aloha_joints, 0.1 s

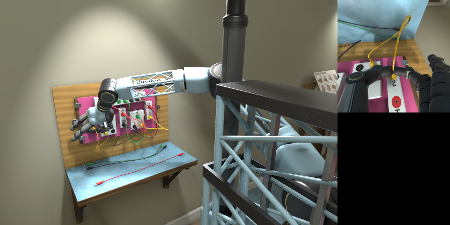R joints -78 62 76 80 -88 56 -21, -347 847 935, -22 56 -80, -98 -12 18, 0, tips 0 -13 156, 30 97 176, 0 9 158, -30 95 176. Torso joints 335. Base. Camera -457 -247 1342, 40 87 -29, 90 -43 -1
[-1.360, 1.088, 1.321, 1.394, -1.532, 0.978, -0.372, 0.00, 0.000, -0.013, 0.156, 0.030, 0.097, 0.176, 0.000, 0.009, 0.158, -0.030, 0.095, 0.176, 0.335, 0.000, 0.000, 0.000]

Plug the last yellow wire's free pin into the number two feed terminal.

[-1.359, 1.089, 1.321, 1.388, -1.526, 0.980, -0.379, 0.00, 0.000, -0.015, 0.156, 0.030, 0.116, 0.164, 0.000, 0.009, 0.156, -0.030, 0.112, 0.167, 0.335, 0.000, 0.000, 0.000]
